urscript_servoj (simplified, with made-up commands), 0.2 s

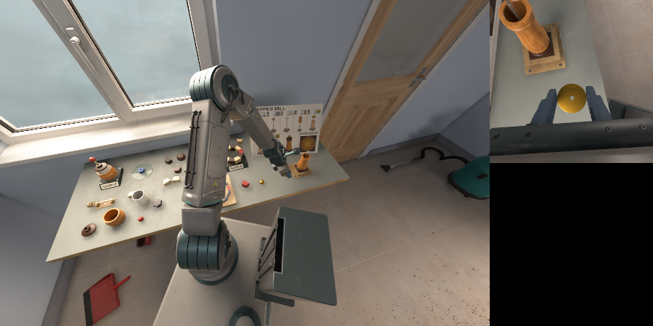R joints 81 44 -34 121 -16 3 -108, -179 -444 104, -46 -19 -87, -37 93 -1, 43. Torso joints 586. Base. Head -79 52. Camera -61 76 791, 12 -61 -78, -98 -20 0
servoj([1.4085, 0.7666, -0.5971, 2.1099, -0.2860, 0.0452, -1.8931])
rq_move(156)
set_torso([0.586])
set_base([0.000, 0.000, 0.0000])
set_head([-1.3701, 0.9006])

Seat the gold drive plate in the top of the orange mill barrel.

servoj([1.5258, 0.6279, -0.5101, 2.0459, -0.3796, 0.1579, -2.0005])
rq_move(179)
set_base([0.000, 0.000, 0.0001])
